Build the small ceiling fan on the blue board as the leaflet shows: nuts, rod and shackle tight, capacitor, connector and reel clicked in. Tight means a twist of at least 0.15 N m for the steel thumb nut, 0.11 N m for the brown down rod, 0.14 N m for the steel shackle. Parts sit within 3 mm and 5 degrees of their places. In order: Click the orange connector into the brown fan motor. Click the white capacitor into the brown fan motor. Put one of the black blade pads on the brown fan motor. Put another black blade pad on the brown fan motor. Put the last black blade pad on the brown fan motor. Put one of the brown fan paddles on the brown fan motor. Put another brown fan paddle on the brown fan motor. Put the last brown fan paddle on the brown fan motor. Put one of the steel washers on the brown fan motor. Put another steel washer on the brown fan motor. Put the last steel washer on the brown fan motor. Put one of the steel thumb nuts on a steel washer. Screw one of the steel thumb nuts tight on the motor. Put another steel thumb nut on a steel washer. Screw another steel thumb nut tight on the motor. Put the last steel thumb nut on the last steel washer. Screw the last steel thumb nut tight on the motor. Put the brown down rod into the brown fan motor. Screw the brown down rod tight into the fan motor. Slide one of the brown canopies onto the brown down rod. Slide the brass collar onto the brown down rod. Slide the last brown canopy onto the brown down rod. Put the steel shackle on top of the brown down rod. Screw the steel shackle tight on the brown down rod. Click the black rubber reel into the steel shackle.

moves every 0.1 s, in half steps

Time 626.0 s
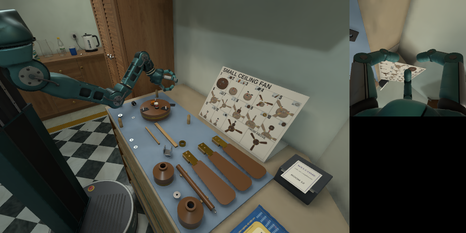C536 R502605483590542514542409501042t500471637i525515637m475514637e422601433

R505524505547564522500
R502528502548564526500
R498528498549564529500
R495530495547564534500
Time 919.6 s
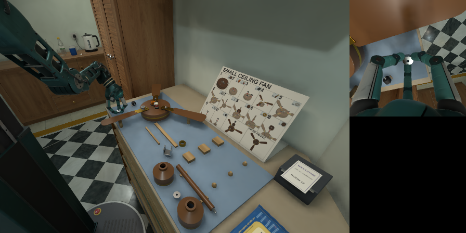C536 R420629445500600500404500529018t500483651i515509651m485509652e406559385

R500498500e500508500
Re500518498
Re499528496
Re499534496
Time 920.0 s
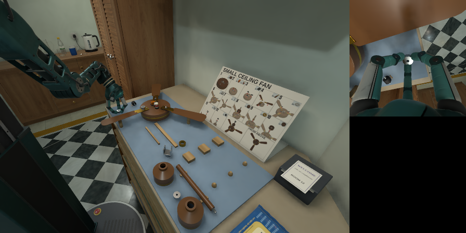C536 R420629445500600500404500529018t500483651i515509651m485509652e406562384

Re499540496
Re500540498
Re500540500
Re500536502
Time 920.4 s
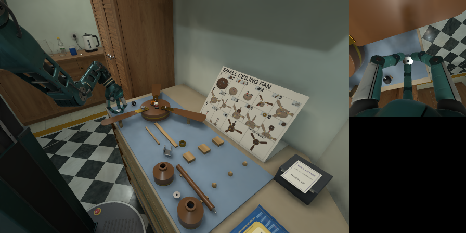C536 R420629445500600500404500529018t500483651i515509651m485509652e406571384

R500500500e500532502
Re500524502
R500502500e500518502
hold
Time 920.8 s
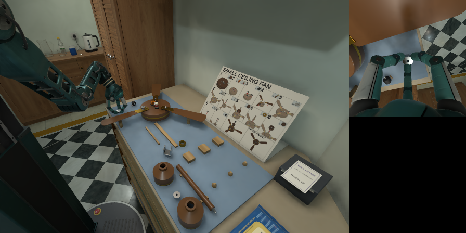C536 R420629445500600500404500529018t500483651i515509651m485509652e406576384

hold
hold
hold
R510492503500498502500
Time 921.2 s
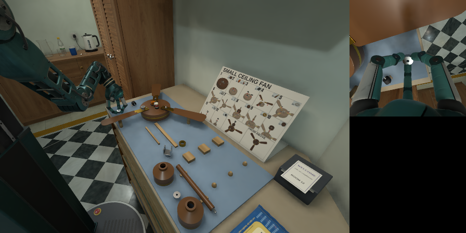C536 R420629445500600500404500528018t500483651i515509651m485509652e406576384

R523484505499494504500i482491490m520487487
R544476510499486506500i482491490m520487487
R564470513499478510500i482491490m520487487
R583464516502470512500i482491490m520487487
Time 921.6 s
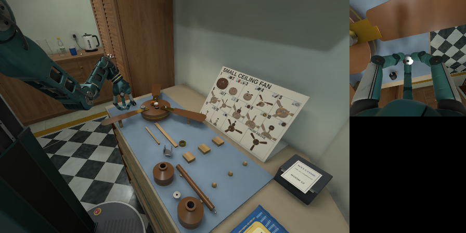C536 R431623447494600499402494517018t500483651i515509651m485509652e411576385

R595460517502462512500i482491490m520487487
R605460515503458510500i482491490m520487487
R607462513507460507500t500516491i479490487m523485484
R609466503508462501500t500519490i477488485m525484482
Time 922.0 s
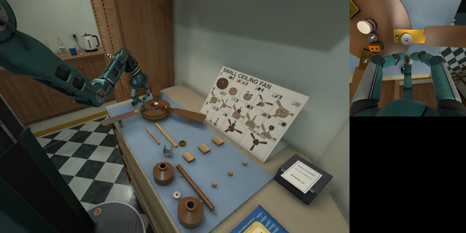C536 R450616450487599499401487491018t500483651i515509651m485509652e422573387

R612472492508462497500t499521488i474487482m528483479
R611484482507466493500i474487482m528482478
R610498476507470489500i474487482m529482478
R595512474502478488500i474487482m529482478
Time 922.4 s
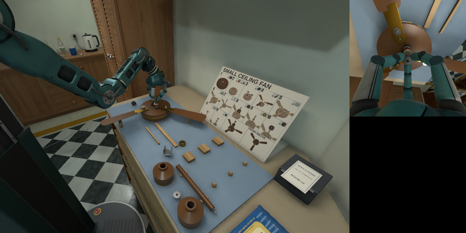C536 R477613446493600501407493463017t500484651i514508651m485509652e433572384

R580518477500484486500i474487482m529482478
R554516484500492488500i474487482m529482478
R533514491499496492500i474487482m529482478
R516508496t499518490i477489485m526483481
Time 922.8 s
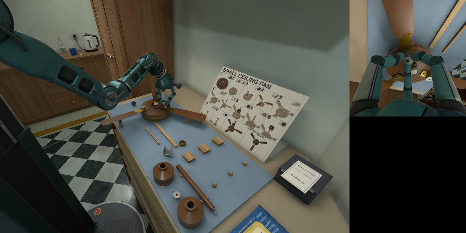C536 R488616443499600500409499458017t500483651i514508651m485509652e437572382

Rt499514493i482492490m521486486
Rt499514493i482492490m521486486
Rt499514493i482492490m521486486
Rt499514493i481492490m521486486
Rt499514493i481492490m521486486
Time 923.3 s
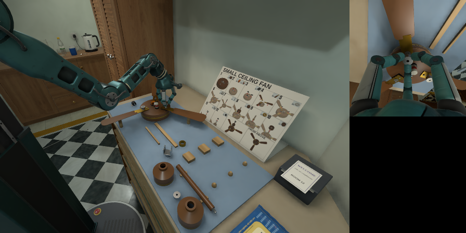C536 R488616443500600500409500458018t500483651i515509651m485509652e437572382

Rt499514493i481492490m521486486
Rt499514493i481492490m521486486
Rt499514493i481492490m521486486
Rt499514493i481492489m521486486
Rt499514493i481492489m521486486
R500502500t499514493i481492489m521486486
R500506500t499514493i481492490m521486486
R500510500502500498500t499514493i481492490m521486486
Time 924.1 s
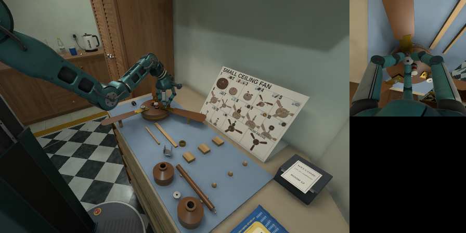C536 R488617443500600500409500458018t500483651i515509651m485509652e437572382

R500510500t499514493i481492490m521486486
R500508500500500500500t499514493i481492490m521486486
R500504500t499514493i481492489m521486485
Rt499514493i481492489m521486485
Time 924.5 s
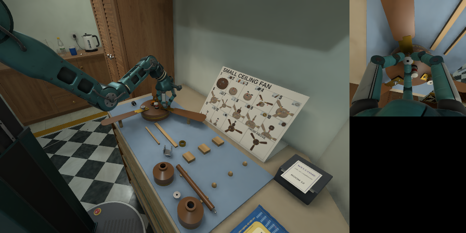C536 R488619443500600500409500458018t500483651i515509651m485509652e436573381

Rt499514493i481492489m521486485
R500500500t499514493i481492490m521486486
Rt499514493i481492490m521486486
Rt499514493i481492490m521486486
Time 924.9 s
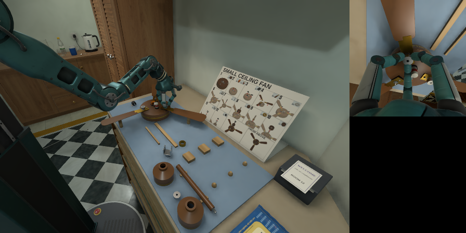C536 R488619443500600500409500458018t500483651i515509651m485509652e436573381

Rt499514493i481492490m521486486
Rt499514493i481492490m521486486
Rt499514493i481492490m521486486
Rt499514493i481492490m521486486
R500502500t499514493i481492489m521486485
R500504500t499514493i481492489m521486485
R500506500t499514493i481493489m521486485
R500506500500506500500t499514493i481493490m521486486
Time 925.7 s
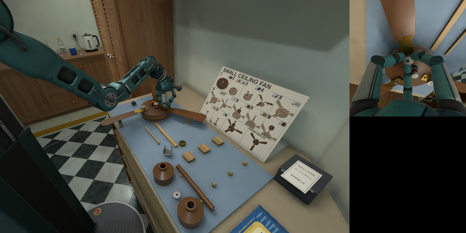C536 R488619443500600500409500458018t500483651i515509651m485509651e436573381

R500504500500538500500t499514493i481493490m521486486
R500502500500574500500t499515493i480492489m523485485
R500502500500592500500t499514493i481493490m521486486
R500502500500594500500t499516491i478491487m524484483
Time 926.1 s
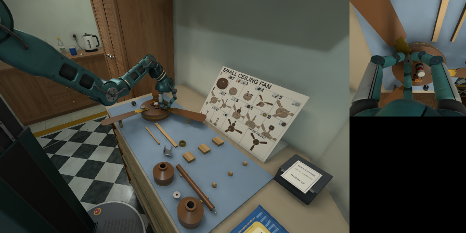C536 R488620443500600501400500502018t500483651i515509651m485509651e437569387

R500502500500594500500t499519490i476490485m527483480
R500502500498594500500t499521489i473488483m529481478
R500502500498590500500t499520489i473488483m529481478
R500502502498584500500t499520489i473488483m529481478
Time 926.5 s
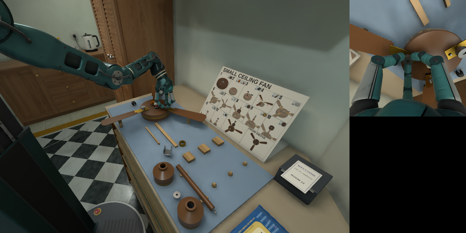C536 R488620443501600500423500564017t500484651i515508651m485509651e441556397

R500500500500560500500t499520489i473488483m529481478
R500500500500526500500t499520489i473488483m529482478
R500500500500506502500t499520489i473488483m528482478
Rt499520489i473488483m529481478
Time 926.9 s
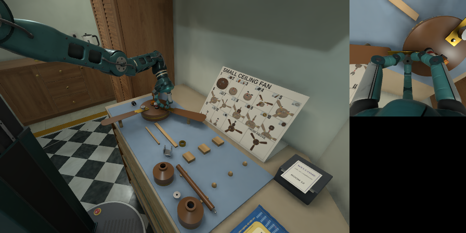C536 R487620443501600500443500582017t500484651i515508651m485509651e445548402

Rt499518490i476489485m527483480
R500500502500498500500t500509496i488495494m513492493
R500498502500496500500t500499500i500500501m500500501
R500496502500492500500t500499500i501500500m499500500
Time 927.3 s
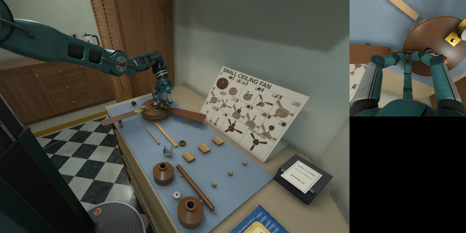C536 R487620443501600500442500582018t500483651i515509651m485509652e445548402

R500498502500488500500t500499500i501501500m499501500
R500500502500462500500t500499499i501501499m499501499
R500500502500430502500t500497499i502501499m497502499
R498500498500408500500i502501499
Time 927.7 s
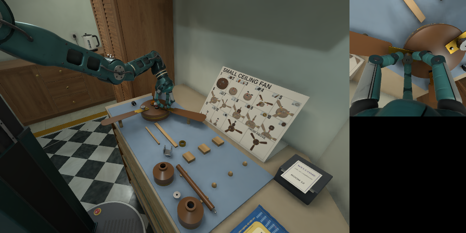C536 R488620444500600500421500562024t500480651i518510652m482510652e441556397

R498500498500394500500m498501500
R500500498500384500500
R502500498500382500500t500499501i501501501m499501501
R502500498502396498500t500498501i502501501
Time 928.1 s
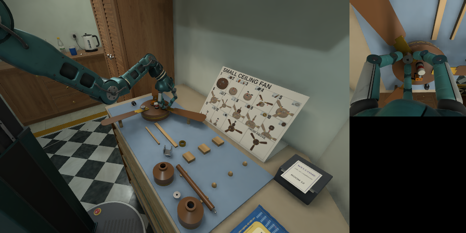C536 R487619444499600499401499484028t500478651i519511651m480511652e437570385

R502500498502440498500t500498501m499501501
R502500498500480500500
hold
hold
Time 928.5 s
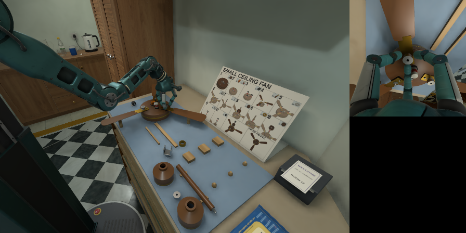C536 R488619443500600500409500458031t500476652i521512652m479512653e436572381

R500500500500502500500t500503501i498499501m504498500
R500500500500504500500t500504501i497498501m505497500
R498500500500506500500t500505500i496498500
R498500500500506500500t500505500i495497500m504498500
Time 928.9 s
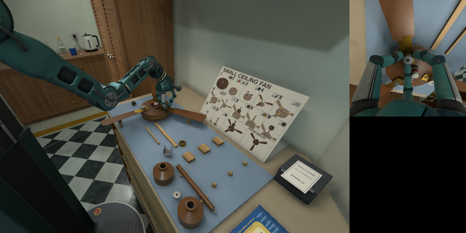C536 R488619443500600500408500461024t500480653i518511653m483510653e436572382

R500500500500508500500t500504498i496498498m504498498
R500502500500518500500t500510495i487493493m513493493
R500502500500556500500t500516491i479488487m521488486
R500502500500596500500t500517491i478487486m522487486
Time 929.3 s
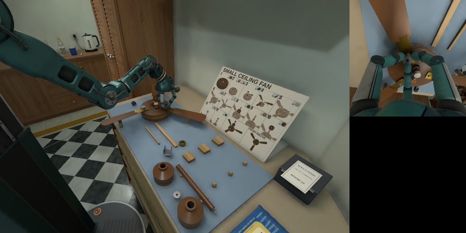C536 R487620443500600500402500480018t500482652i516509651m485509652e436571384

R500500500500614500500t500520489i476486484m525486483
R500500500500616500500t500521488i475486483m526485482
R502500500500602500500
R502500500498586500500
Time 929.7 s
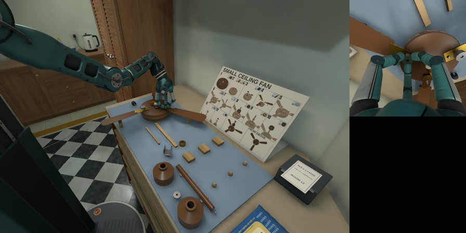C536 R487620444500600501413500550017t500483651i515509651m486508651e441558396

R500500500498574500500
R500500500500546500500
R500498498500518500500t500522488i475485482m526485482
hold
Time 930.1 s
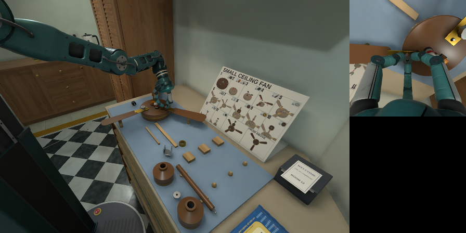C536 R487620444500600500443500582017t500483651i515509651m486508651e445547402

hold
R500498500500496500500t500517492i480488488m520488488
R500498500500494500500t500506498i493496497m507496497
R500498498500492500500t500499500i501500500m499500500
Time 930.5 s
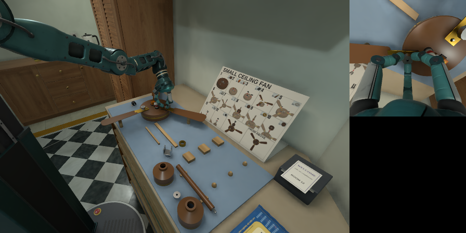C536 R487620444500600500442500581018t500482652i515509652m485508652e445547402

R500498498500482500500
R500500500500452500500t500499499i501501499m499501499
R500500500500422500500t500498499i501501499m499501499
R500500500500402500500t500497500i502501500m497502500
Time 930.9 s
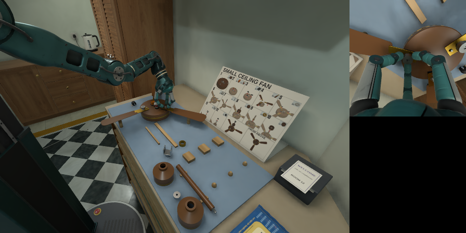C536 R488620444500600500418500558023t500480652i518510651m484510651e441558396

R500500500500390500500t500497500i502501500m498501500
R500500498500384500500m497502500
R500500498502382500500i502501501m498501501
R502500498502406500500t500499501i502501501m498501501
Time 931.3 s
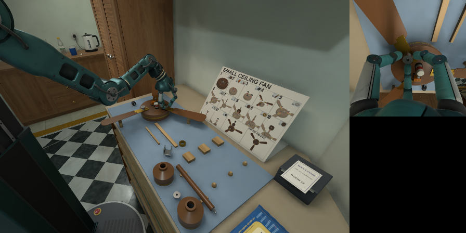C536 R487619444500600500402500478029t500477652i520511652m480511652e436571384

R502500498502454498500t500499501m498501501
R500500500500488500500
Rt500499500
hold
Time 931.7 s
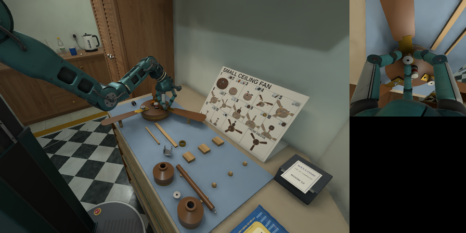C536 R488619444500600500409500459032t500476653i521512652m479512652e436572382

Rt500505500i496498500m504498500
R500500498500502500500t500505500
R500500498500504500500t500505500i496498500m504497500
R500500500500506500500t500505500i496498500m504497500
